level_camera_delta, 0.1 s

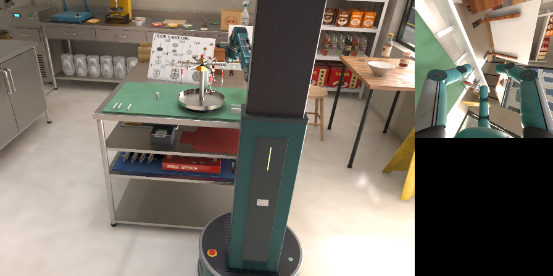R 191 514 1882, 30 47 83, 71 -69 14, 51, tips 0 -34 152, 30 17 152, -29 17 153. Base. Camera 1558, 2 49 87, 100 -4 0

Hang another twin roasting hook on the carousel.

R536513503501536534501t500500500i500500500m500500500 B500500500
